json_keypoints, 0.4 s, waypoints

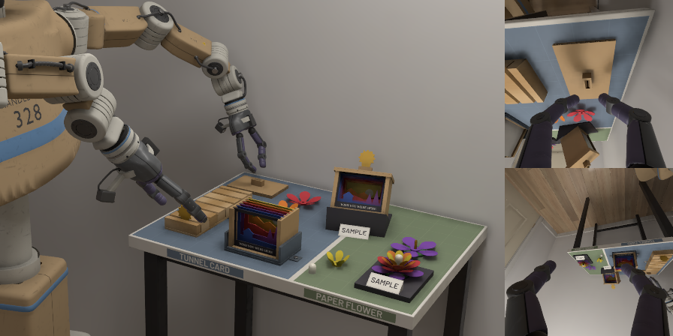R 404 -141 266, 45 44 -77, -77 64 -9, 102, tips 0 -60 146, 0 59 147. L 379 658 65, 40 -15 -90, 35 94 0, 29, tips 0 23 146, 0 -22 146. Base. Camera 784 -1397 807, -19 92 -34, 98 21 3
{"right": {"points": [349.8, -194.3, 358.8, 451.0, -180.2, 271.3, 357.7, -102.5, 260.7], "thumb": [0.0, -59.6, 146.3], "index": [0.0, 58.9, 146.7]}, "left": {"points": [330.6, 676.3, 173.1, 387.6, 681.1, 64.8, 370.7, 635.3, 64.9], "thumb": [0.0, 23.1, 146.2], "index": [0.0, -22.4, 146.4]}, "base": [0.0, 0.0, 0.000]}

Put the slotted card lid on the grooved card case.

{"right": {"points": [349.7, -194.7, 358.7, 451.1, -180.6, 271.2, 357.4, -102.5, 260.7], "thumb": [0.0, -59.8, 146.2], "index": [0.0, 59.2, 146.6]}, "left": {"points": [330.3, 671.5, 133.8, 388.1, 678.0, 25.9, 372.5, 631.4, 26.0], "thumb": [0.0, 23.7, 146.1], "index": [0.0, -22.4, 147.0]}}
